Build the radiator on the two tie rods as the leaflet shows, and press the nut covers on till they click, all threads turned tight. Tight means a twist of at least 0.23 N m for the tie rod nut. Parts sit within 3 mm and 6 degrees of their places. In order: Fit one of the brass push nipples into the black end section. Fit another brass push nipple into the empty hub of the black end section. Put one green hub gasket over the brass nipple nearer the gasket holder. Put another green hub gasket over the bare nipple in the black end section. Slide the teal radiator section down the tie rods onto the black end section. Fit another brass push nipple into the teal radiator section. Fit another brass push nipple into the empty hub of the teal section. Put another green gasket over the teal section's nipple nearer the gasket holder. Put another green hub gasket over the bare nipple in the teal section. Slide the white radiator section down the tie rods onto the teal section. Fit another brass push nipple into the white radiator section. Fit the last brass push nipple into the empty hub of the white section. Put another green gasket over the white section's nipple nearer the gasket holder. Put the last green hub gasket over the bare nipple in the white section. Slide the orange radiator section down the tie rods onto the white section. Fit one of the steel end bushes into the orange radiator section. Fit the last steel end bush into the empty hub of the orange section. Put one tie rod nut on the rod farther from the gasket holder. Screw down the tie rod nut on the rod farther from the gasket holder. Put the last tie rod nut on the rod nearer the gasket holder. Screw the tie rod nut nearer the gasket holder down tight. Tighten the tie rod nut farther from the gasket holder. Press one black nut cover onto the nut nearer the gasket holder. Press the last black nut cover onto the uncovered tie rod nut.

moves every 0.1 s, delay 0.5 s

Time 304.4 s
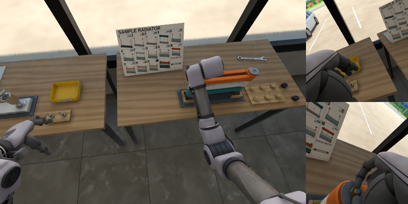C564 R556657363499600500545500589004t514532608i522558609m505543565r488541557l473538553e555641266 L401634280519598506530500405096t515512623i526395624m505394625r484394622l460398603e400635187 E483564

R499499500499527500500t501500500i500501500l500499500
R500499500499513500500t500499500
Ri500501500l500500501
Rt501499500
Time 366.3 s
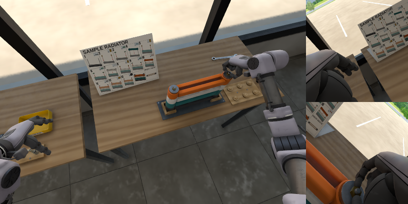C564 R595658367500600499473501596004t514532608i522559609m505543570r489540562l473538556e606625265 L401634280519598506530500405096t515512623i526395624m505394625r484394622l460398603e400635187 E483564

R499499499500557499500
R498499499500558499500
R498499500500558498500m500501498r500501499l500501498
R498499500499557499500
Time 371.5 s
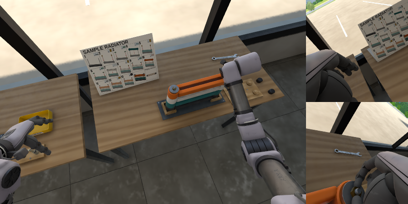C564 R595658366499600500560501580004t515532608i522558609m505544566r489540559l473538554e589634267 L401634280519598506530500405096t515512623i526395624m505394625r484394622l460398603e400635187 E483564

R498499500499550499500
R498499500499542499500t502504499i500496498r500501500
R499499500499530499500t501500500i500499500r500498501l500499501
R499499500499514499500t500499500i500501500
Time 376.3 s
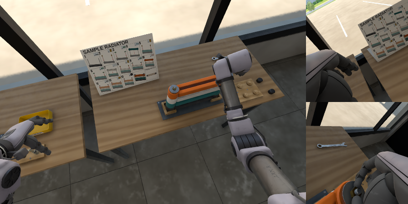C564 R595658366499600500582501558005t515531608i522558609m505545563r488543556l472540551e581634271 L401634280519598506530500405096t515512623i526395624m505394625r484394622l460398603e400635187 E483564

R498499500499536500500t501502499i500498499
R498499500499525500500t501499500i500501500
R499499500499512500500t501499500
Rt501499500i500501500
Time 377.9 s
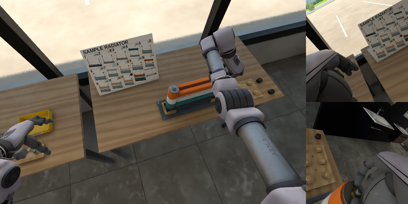C564 R594658365500600500585500447012t515528608i522564610m505544568r489540561l473538556e560605299 L401634280519598506530500405096t515512623i526395624m505394625r484394622l460398603e400635187 E483564

R501500502500447500500
R501500502500446500500
R501499502500445501500
R501499502500445501500
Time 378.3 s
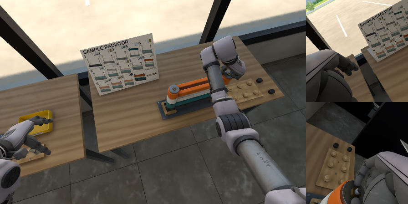C564 R595658365500600500600500506011t515528608i522564610m505543574r489540566l473538559e566625286 L401634280519598506530500405096t515512623i526395624m505394625r484394622l460398603e400635187 E483564

R500500503500446501500
R499500503500446501500
R499499502500446502500
R500500502500447502500
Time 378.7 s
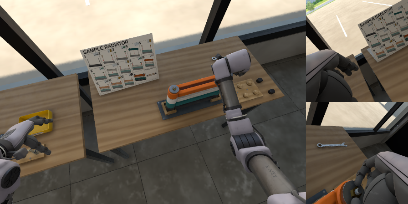C564 R595658366501600499559500580011t515528608i522564609m505543574r489540566l473538559e585635268 L401634280519598506530500405096t515512623i526395624m505394625r484394622l460398603e400635187 E483564

R500500502500447502500
R500499502499446502500
R499500501499448501500i500501501
R498500501500458501500
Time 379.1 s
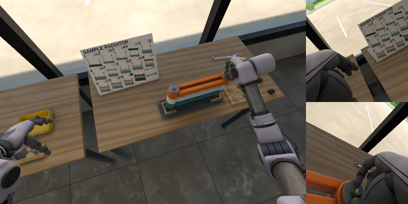C564 R595658366502600499495501600011t515528608i522564609m505543574r489540566l473538559e600630264 L401634280519598506530500405096t515512623i526395624m505394625r484394622l460398603e400635187 E483564

R498500500500472501500
R499500499500485501500
hold
hold
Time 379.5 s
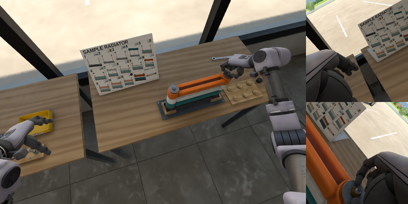C564 R595658367501600499422501562011t515528608i522564609m505543574r489540566l473538559e604617275 L401634280519598506530500405096t515512623i526395624m505394625r484394622l460398603e400635187 E483564

Rt500501501i500498500
Rt500505501i499495500
Rt500505500i499495499
Ri499495500
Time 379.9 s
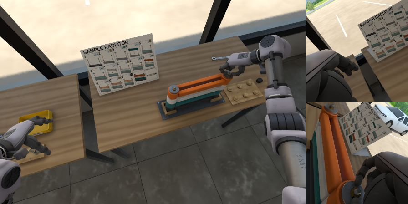C564 R594658367500600500408500539011t515528608i522565610m505543574r489540566l473538559e600613282 L401634280519598506530500405096t515512623i526395624m505394625r484394622l460398603e400635187 E483564

Rt500498500i499495500
Rt501500499i500498499
Rt501505498i500496497m500500498r500500498l500500498
Rt501509496i499494495m500500497r500500497
Rm500500497r500500497l500500497
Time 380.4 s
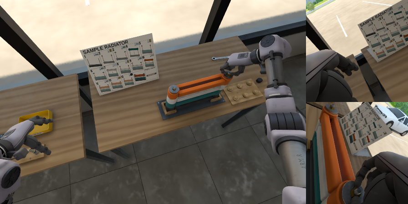C564 R594658367500600500408500540006t515531609i522560610m505543574r489540566l473538559e600613282 L401634280519598506530500405096t515512623i526395624m505394625r484394622l460398603e400635187 E483564

Rt501509497i499492496m500500497r500500497
Rm500500497r500500497l500500498
Rm500500497r500500497l500500498
Rm500500497r500500497l500500498
Rt502511496i499489495m500500497r500501497l500501498
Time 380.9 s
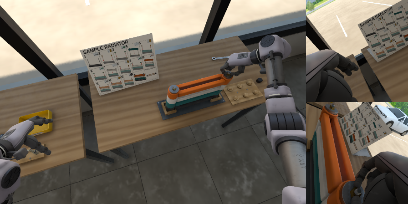C564 R594658367500600500408500540004t515531608i522558609m505543571r489540564l473538558e600613282 L401634280519598506530500405096t515512623i526395624m505394625r484394622l460398603e400635187 E483564

R500500500500505500500t504521489i499480487m500501498r500501499
R500500500500511500500t506532479i498472476r500502499l500501499
R501500500500519499500t507534476i498470472m500501498l500501498
R501500500500526499500t508535475i498469471r500501498
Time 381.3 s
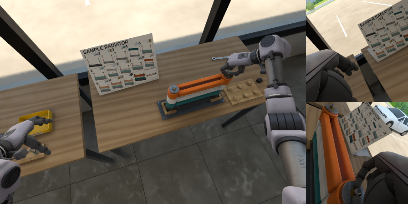C564 R594658367500600500408500540004t515532608i522558609m505544568r489540560l473538555e600613282 L401634280519598506530500405096t515512623i526395624m505394625r484394622l460398603e400635187 E483564

R500500500500529500500
R500500500500530500500m500500499l500501499
R499501500500531500500i498467470
R499501500500530500500
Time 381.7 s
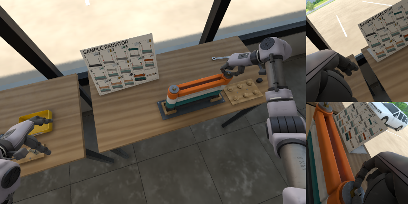C564 R594658367500600500413500549004t514532608i522558610m505544565r488542558l473539553e601615280 L401634280519598506530500405096t515512623i526395624m505394625r484394622l460398603e400635187 E483564

R499501501501530500500
R499501501501531500500
R499501501500530500500
R499501501500530500500
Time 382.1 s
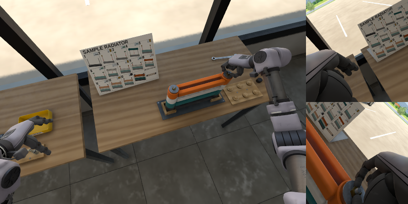C564 R595658367501600499440501580003t514534609i522560610m505545563r488542556l472540551e607620270 L401634280519598506530500405096t515512623i526395624m505394625r484394622l460398603e400635187 E483564

R500501501500531500500
R500501501500531500500
R500501501499530499500
R500501501499531499500
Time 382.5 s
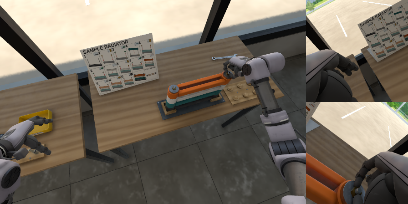C564 R595658366500600500479500598003t513535609i522560610m505545563r488542556l472541551e607625264 L401634280519598506530500405096t515512623i526395624m505394625r484394622l460398603e400635187 E483564

R500500501500531499500
R500500501500531500500
R501500502500530500500
R501500502499530499500
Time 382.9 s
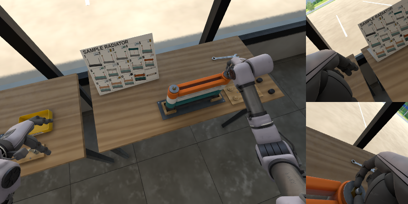C564 R595658366500600500521500598003t511535608i522560610m505545563r488542556l472541551e599631263 L401634280519598506530500405096t515512623i526395624m505394625r484394622l460398603e400635187 E483564

R501500501499531499500
R501500501499530499500
R502500501499525500500t516532474i498467469r500501500
R502500501500518500500
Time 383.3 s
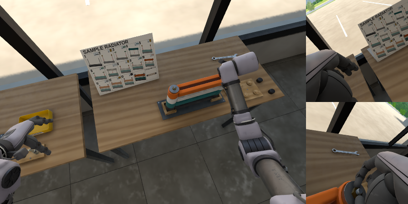C564 R595658366499600501560500580002t509535608i522560610m505545563r488542556l472541551e587635267 L401634280519598506530500405096t515512623i526395624m505394625r484394622l460398603e400635187 E483564

R502500501500510499500
R502500501499504499500
hold
hold
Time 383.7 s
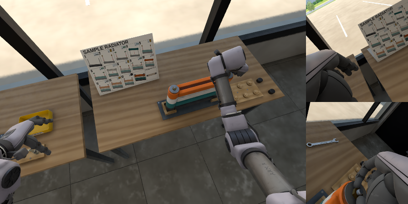C564 R594658366500600500588500548001t507536608i522560610m505545563r488542556l472541551e575633274 L401634280519598506530500405096t515512623i526395624m505394625r484394622l460398603e400635187 E483564

Rt511520488i498478485
Rt501502499i500497499
Rt500499500i500501500
hold
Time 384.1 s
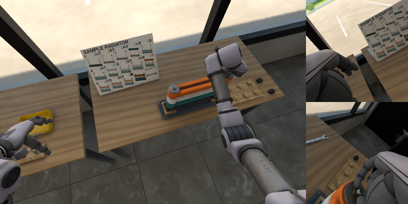C564 R594658366500600500593500537001t507536608i522560610m505545563r488543556l472541551e572632278 L401634280519598506530500405096t515512623i526395624m505394625r484394622l460398603e400635187 E483564

Rt501500500i500503500
Rt501500500i500503500
Rt501496499i501505500
Rt505492500i500506500m500499505r500498504l500498504
Rt508492500i500504500m500498507r500497506l501497505
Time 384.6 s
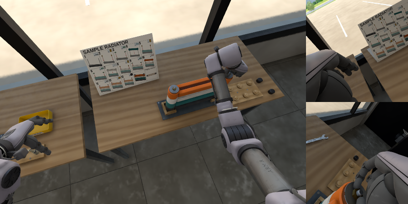C564 R595658366500600500593500537003t506534608i522559610m505545563r488543556l472541551e572631278 L401634280519598506530500405096t515512623i526395624m505394625r484394622l460398603e400635187 E483564

Rt507497500i500501499m500498507r500497507l501498506
R500494499t504501500i500499500m500500506r500499505l500499505
R500482499i500499500m500501504r500500504
R498474500500497500500t501500500i500501500
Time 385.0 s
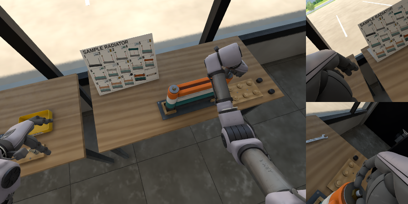C564 R595658366500600500593500537007t506532608i522563610m505545563r488543556l472541551e572631278 L401634280519598506530500405096t515512623i526395624m505394625r484394622l460398603e400635187 E483564

R493477499500491500500m500500501
R489485497500486500500m500500501
R488493496500482500500
R487499497500481500500
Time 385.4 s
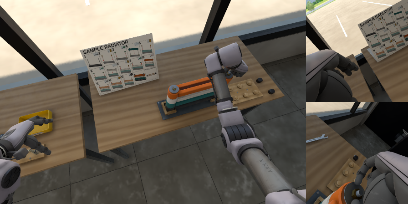C564 R595657366500600500593500537014t514526608i523566609m505543571r489540564l473538558e572631278 L401634280519598506530500405096t515512623i526395624m505394625r484394622l460398603e400635187 E483564

R487500497500481500500
R487501497500481501500
R488500497500481501500
R487500497500480500500
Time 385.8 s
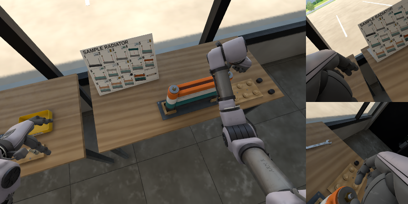C564 R592648366501600500588499547014t515526608i523567610m505543574r489540566l473537559e573631278 L401634280519598506530500405096t515512623i526395624m505394625r484394622l460398603e400635187 E483564

R486500496500481500500
R487501496500481500500
R487501496499481501500
R487500497500481501500
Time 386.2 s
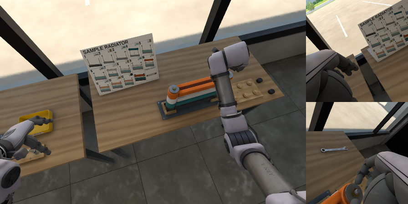C564 R587648364501600500572500569014t515526608i523567610m505544574r489540566l473537559e575634273 L401634280519598506530500405096t515512623i526395624m505394625r484394622l460398603e400635187 E483564

R487499497500481500500
R488500497500481500500
R487501497500481501500
R487501497500481501500
